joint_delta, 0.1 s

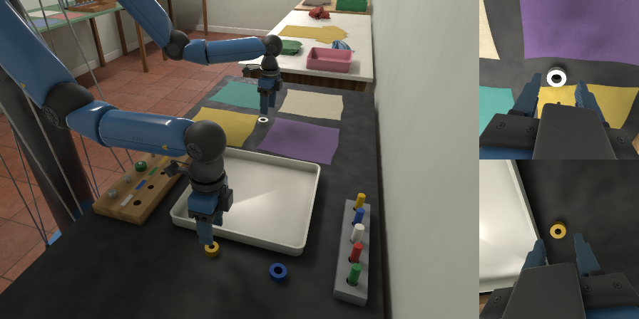R joints 6 34 62 0 -96 -6, 629 -274 78, 0 0 -100, 0 -100 0, 47. L joints 15 31 66 0 -97 -25, 599 355 73, 0 0 -100, -17 -99 0, 56. Torso joints 721. Base. Camera 830 -702 594, -25 78 -58, 95 31 0

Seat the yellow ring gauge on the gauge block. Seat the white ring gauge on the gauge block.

R500498502500500470500 L501497504500500499500 B500500500
